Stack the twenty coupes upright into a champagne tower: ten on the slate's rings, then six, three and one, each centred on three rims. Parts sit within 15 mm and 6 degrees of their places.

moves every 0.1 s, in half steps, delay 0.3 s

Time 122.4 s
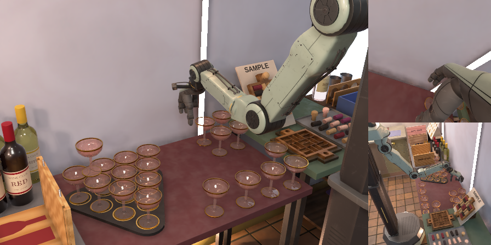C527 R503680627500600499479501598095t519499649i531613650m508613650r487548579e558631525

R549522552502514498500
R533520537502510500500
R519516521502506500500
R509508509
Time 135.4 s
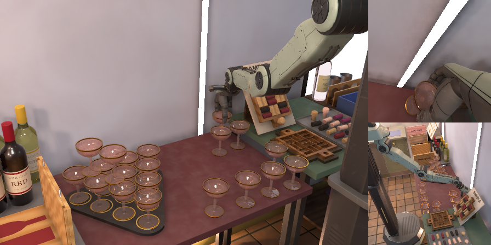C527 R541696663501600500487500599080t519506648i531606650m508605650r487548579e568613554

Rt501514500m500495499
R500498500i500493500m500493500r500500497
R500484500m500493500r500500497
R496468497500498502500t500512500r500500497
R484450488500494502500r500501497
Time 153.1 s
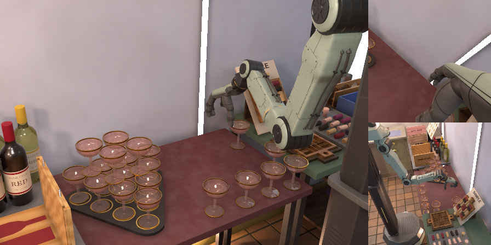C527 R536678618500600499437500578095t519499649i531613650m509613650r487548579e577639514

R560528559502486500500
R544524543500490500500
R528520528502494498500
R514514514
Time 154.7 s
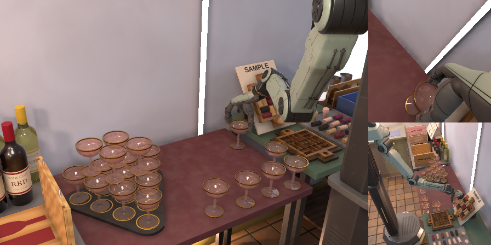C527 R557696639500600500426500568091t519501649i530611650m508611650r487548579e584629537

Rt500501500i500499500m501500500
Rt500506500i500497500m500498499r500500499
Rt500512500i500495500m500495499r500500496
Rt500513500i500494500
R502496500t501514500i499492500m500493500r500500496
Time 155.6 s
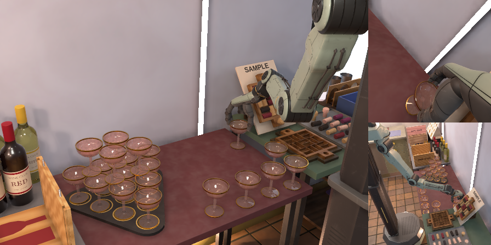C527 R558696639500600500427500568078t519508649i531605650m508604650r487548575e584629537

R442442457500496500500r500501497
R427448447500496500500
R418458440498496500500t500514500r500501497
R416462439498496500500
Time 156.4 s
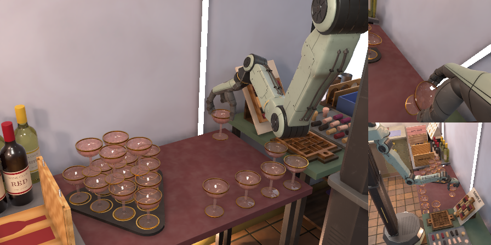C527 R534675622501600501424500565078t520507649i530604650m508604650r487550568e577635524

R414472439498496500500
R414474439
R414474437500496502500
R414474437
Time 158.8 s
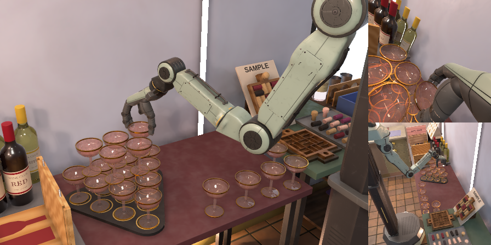C527 R459664566500600500418500557078t520507649i530604650m508604650r486551567e552636506

Rt500504500i500498500m500498500
Rt500499500i500501500m500501500
hold
Rt500499500i500501500m500501500
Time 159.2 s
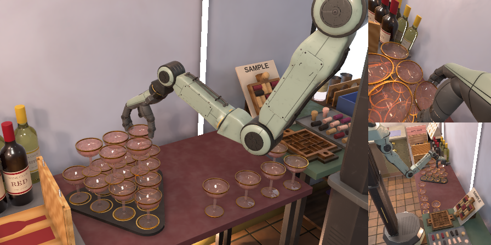C527 R459666566500600500418500557078t520507649i531604650m508604650r486551567e553637505

Ri500501500m500501500
Rt500498500i500503500m500503500
Rt500498500
Rr500499501
Rr500498506
R500498500r500499507
R500488500r501500508
R500476500t500499500i500501500m500502500r501499506
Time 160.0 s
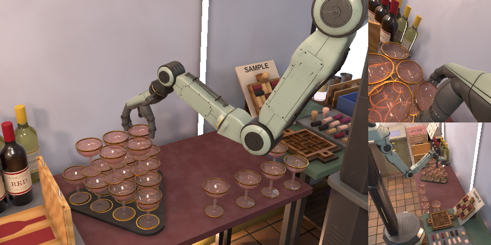C527 R459666566500600500418500557086t519504649i531609650m508608650r486551568e553637505

R500466500t500496500i500505500m500505500r500499505
R500460500i500504500r500499503
R500462500
R500470500
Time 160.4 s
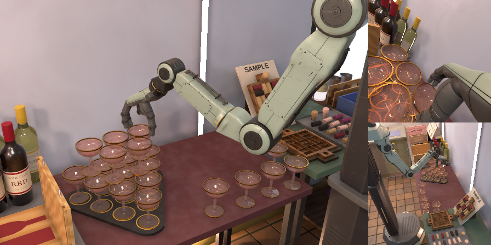C527 R459663566500600500418500557088t519503649i531609650m508610650r487549578e552636505

R500484500
hold
hold
B499500501
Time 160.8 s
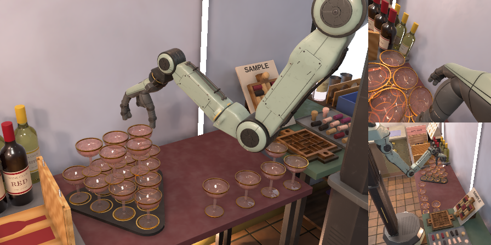C527 R459655566500600501418499557095t519499649i531613650m508613650r487548580e550635507

B493500501
B481500500
B467500500
B457500500
B451500500
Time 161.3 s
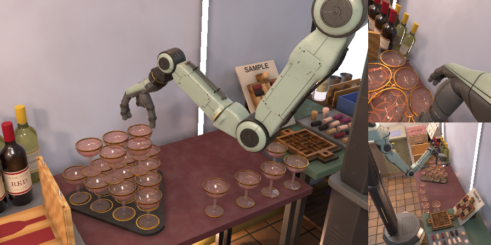C527 R459656565500600500418500557095t519499649i531613650m508613650r487548580e550635506

R502496498500500500500 B450500500
B453500500
B461500500
B471500500
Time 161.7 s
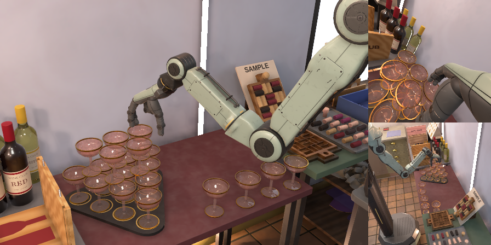C527 R468655549500600500418500557095t519499649i531613650m508613650r487548580e559635491

B485500500
R497504504
hold
hold
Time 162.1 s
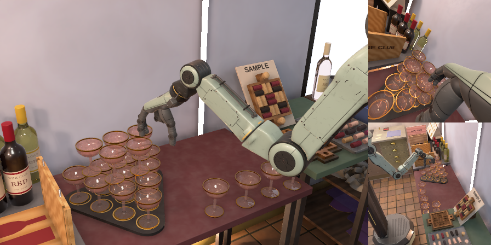C527 R477655534500600500418500557095t519499649i531613650m508613650r487548580e568635476

hold
hold
hold
hold
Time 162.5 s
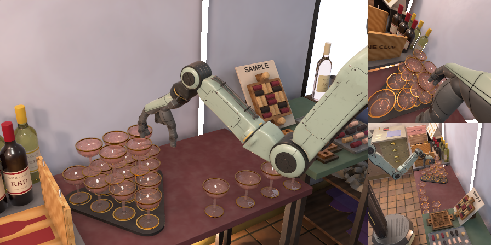C527 R477656534500600500418500557095t519499649i531613650m508613650r487548580e568635475

hold
R514506498500498500500
R533510495500496500500
R556518492500494500500
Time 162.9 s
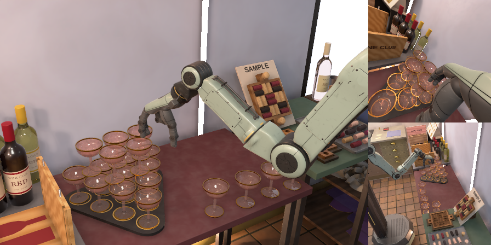C527 R477655533500600500418500557095t519499649i531613650m508613650r487548580e568635475

R572526490500494500500
R585536488500494500500
R593542487498494500500
R595548487498494500500
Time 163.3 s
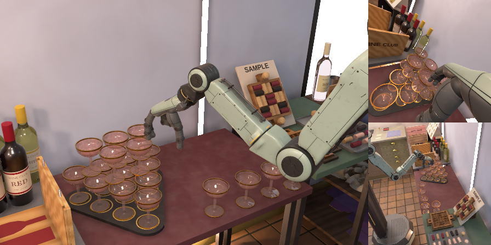C527 R484658532500600500416500555095t519499649i531613650m508613650r487548580e574638473

R593552487500494498500
R587560486500494498500
R578566489500494498500
R560568492500494500500
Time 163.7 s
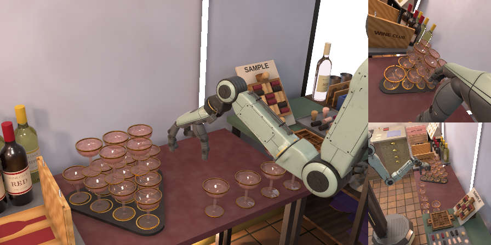C527 R504667530499600500414500551095t519499649i531613650m508613650r487548580e590643464

R541564494500496500500
R523550497500498498500
R508532499500498498500
R500516500
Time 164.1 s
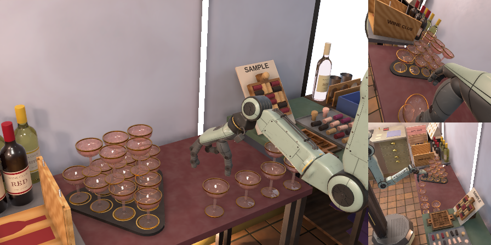C527 R521681527499600500411500546095t519499649i531613650m508613650r487548580e602645452

R500506500
hold
hold
R500514498
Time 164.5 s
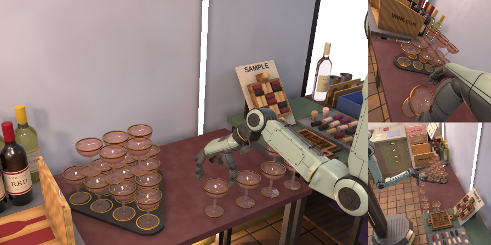C527 R524689527500600500411500545095t519499649i531613650m508613650r487548580e604645450

R500528498t500501500i500499500m500498500
R500532498
R500528500t500502500i500498500
R500518500t500505500i500495500m500496500
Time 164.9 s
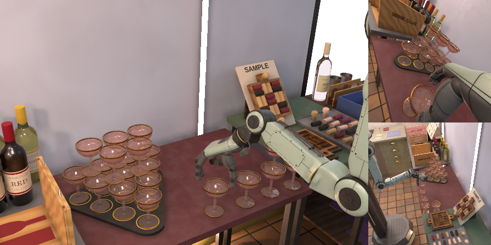C527 R524691527500600500411500545095t519499649i531613650m508613650r487548580e604645449

R500508500t500508500i500492500m500493500
Rt500505500i500494500m500491500
Rt500505500i500494500m500495500
Rt500501500i500499500m500500499
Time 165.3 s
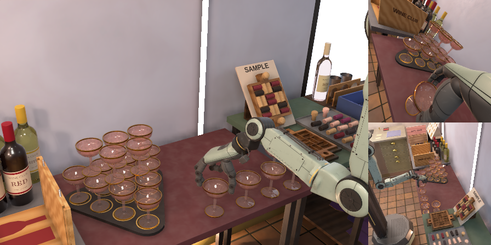C527 R524696527500600500411500545087t519503649i531608650m508609650r487548580e604645449

Rt500507500i500497500m500499499r500500499
Rt500512500i499495500m500496499r500500496
Rt501514500i499493500m500494500
R500496500r500500496
R500484500t501514500i500491500m500492500r500500497
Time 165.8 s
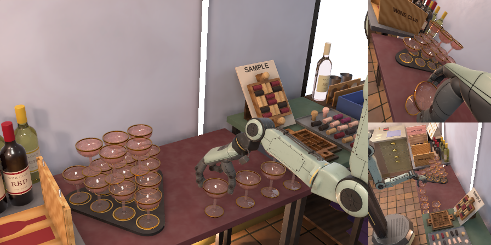C527 R524696527500600500411500545080t519506648i531605650m508605649r487548579e605645449

R500466500500498500500r500500497
R494444499500486500500r500501497
R482428499500474500500
R462420497498470500500i499492500r500501497
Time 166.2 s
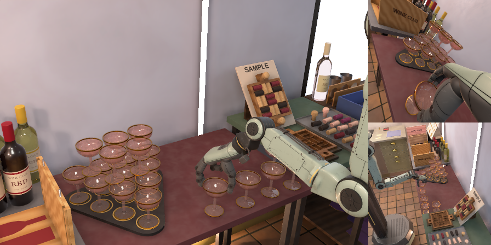C527 R524695527500600500411500545078t519507648i531604650m508604650r487548574e605645449

R442416494498468500500
R426424491500466500500r500501497
R415436490500466500500
R407448488498466500500
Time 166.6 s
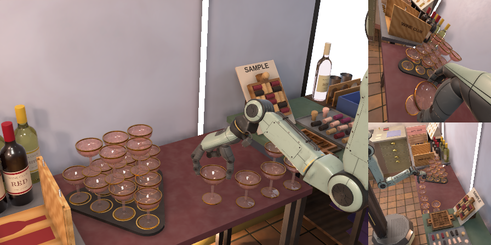C527 R520680526500600500405500531078t519507649i531604650m508604650r487550571e600645455

R403456486498468502500r500501499
R401462488498468502500
R399466487500468502500
R399470487500468502500
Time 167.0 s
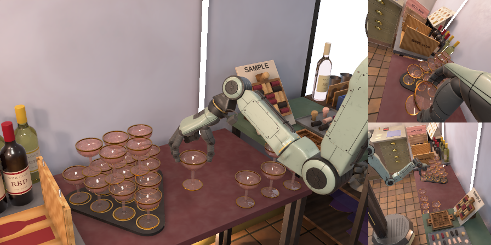C527 R502666524501600500400501505078t519507649i531604650m508604650r487551568e586641469

R401476486500468502500
R411488487500468502500
R427502489500468502500
R454512495500478502500
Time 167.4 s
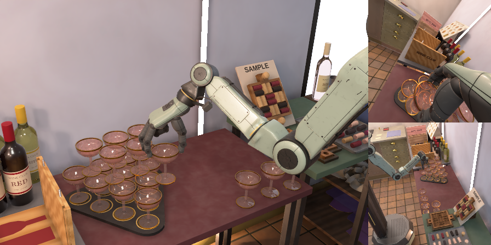C527 R480659521501600500402501480078t519507649i531604650m508604650r487551567e568634480

R478518499500490502500
R494514499500496502500
hold
hold
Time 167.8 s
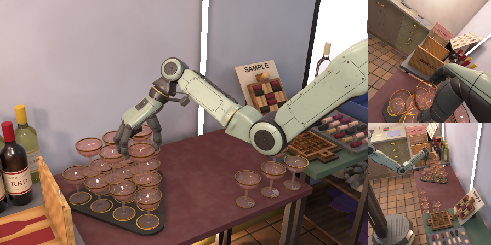C527 R464659518501600500409501459078t519507649i531604650m508604650r487551567e555625486

hold
R498514502
R497524504
R497524506
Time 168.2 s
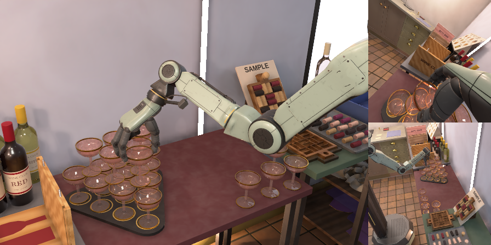C527 R463660518500600500410500457078t519507649i531604650m508604650r487551567e555624486

R497516506
R498510502
R500506500t501511500i500494500m500495499
Rt500504500i500498500m500498500
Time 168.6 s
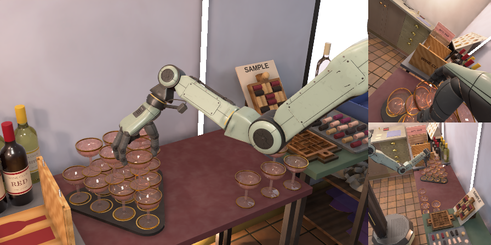C527 R462665519500600500410500457078t519507649i531604650m508604650r487551567e555624486

Rt500499500i500501500m500501500
hold
Ri500501500m500501500
Rt500499500i500501500m500501500
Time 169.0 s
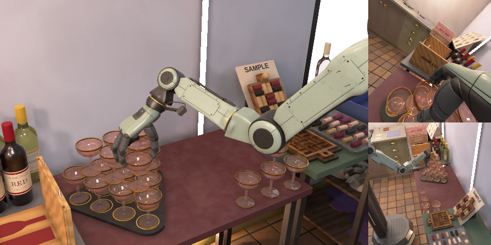C527 R462666519500600500410500457079t519506648i531605650m508604650r487551567e555624486

Rt500497500i500503500m500503500
Rt500496500i500503500m500503500
Rt500498500r500499502
Rr500499506
R500498500t500501500r500497508
R500484500r500498508
R502466502500502500500t500500501i500501500m500502500r500499506
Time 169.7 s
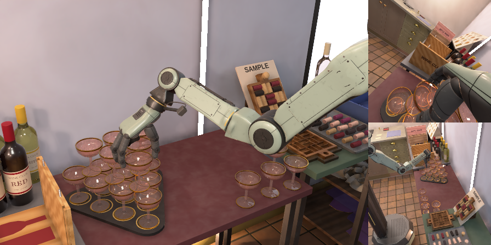C527 R462666519500600500410500457088t519502648i531609650m508608650r487551568e555625486

R518448505500512500500t500497500i500504500m500505500
R537440507500522500500m500504500r500500502
R569458514500528500500
R596484520500530500500t500499500
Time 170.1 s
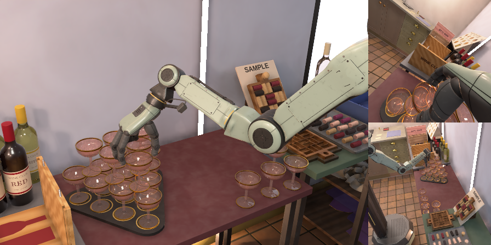C527 R462663519500600500409500458088t519502649i531609650m508609650r487548578e555624487

R606510521500530498500
R606526523498528498500
R602534523498528498500
R600540521500530498500
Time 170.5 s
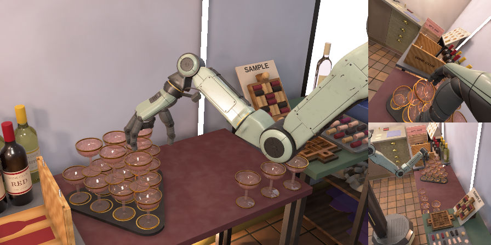C527 R476653522499600500403499477094t519500648i531613650m508613650r487548580e565631483

R600544521500530498500
R600546521500528498500
R598548520500528498500
R596548520500530498500
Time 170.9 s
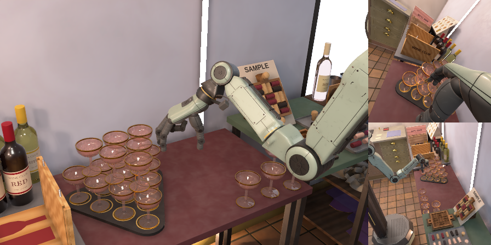C527 R498660528499600500400499499095t519499649i531613650m508613650r487548580e581639475

R596548520500530498500
R596548520500528498500
R596550520500528498500
R592550521500530498500
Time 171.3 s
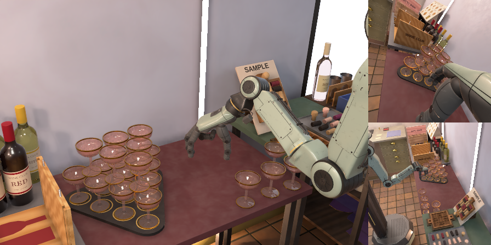C527 R520670532499600500402499521095t519499649i531613650m508613650r487548580e595644463

R582548518500530498500
R569544514500528498500
R547534511502520498500
R525524506502512498500
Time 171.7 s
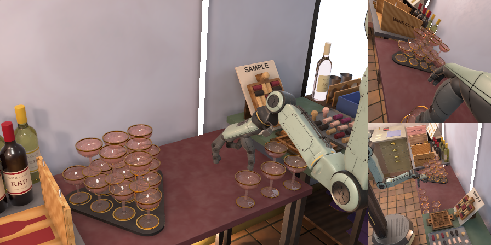C527 R541681537499600500410499543095t519499649i531613650m508613650r487548580e603645452

R510514501
hold
R500500502
hold
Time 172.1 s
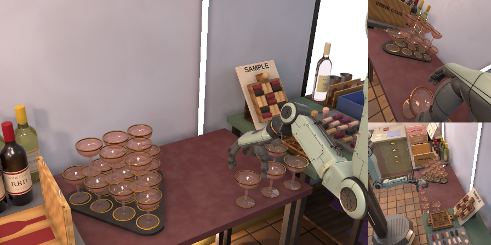C527 R552688539499600500417499556095t519499649i531613650m508613650r487548580e605645445

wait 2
R500514500
R500530500t500501500i500499500m500499500
R500534498
R500528498t500502500i500497500m500498500
